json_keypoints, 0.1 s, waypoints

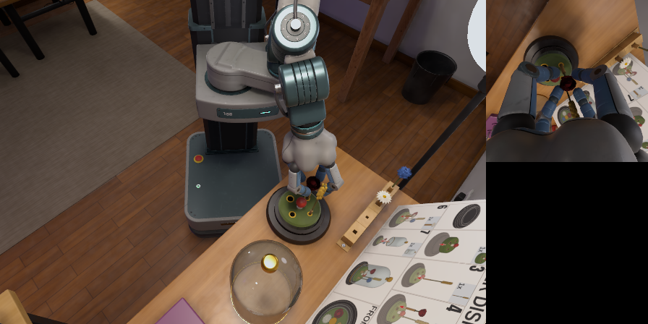R 459 162 123, 18 21 -96, 73 63 27, 42, tips 0 -31 157, 25 0 159, 0 30 158, -22 0 158. Base. Camera 790 -22 714, -56 5 -83, 7 100 1
{"arm": {"points": [437.9, 136.0, 238.7, 436.5, 142.3, 114.9, 481.7, 181.1, 131.9], "thumb": [0.0, -30.5, 157.2], "index": [25.4, 0.0, 159.2], "middle": [0.0, 30.4, 157.5], "ring": [-22.4, 0.0, 158.2]}, "base": [0.0, 0.0, 0.000]}

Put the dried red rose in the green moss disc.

{"arm": {"points": [437.5, 137.4, 228.6, 436.8, 143.6, 104.9, 481.5, 182.0, 121.7], "index": [21.3, 0.0, 157.8], "middle": [0.0, 30.5, 157.5], "ring": [-18.6, 0.0, 156.9]}, "base": [0.5, 0.0, 0.000]}
